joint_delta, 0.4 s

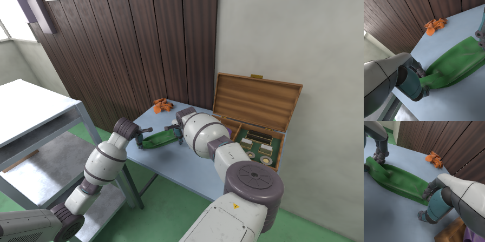R joints 102 16 -94 69 77 -43 10, 863 125 876, -2 1 -100, 68 74 0, 43, tips 21 26 153, 30 89 154, 6 89 154. L joints 44 11 -7 108 -17 -103 46, 724 298 869, 2 0 -100, -67 -74 -1, 23, tips 23 -40 150, 30 -77 151, 6 -91 152. Torso joints 475. Base. Camera 289 -304 1554, 65 45 -61, 52 -85 -8

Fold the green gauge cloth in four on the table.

R500500500499501500499501t500499501i500500500m500501500 L496498498505498497501501t499506502i500503503m500510502 B500500500
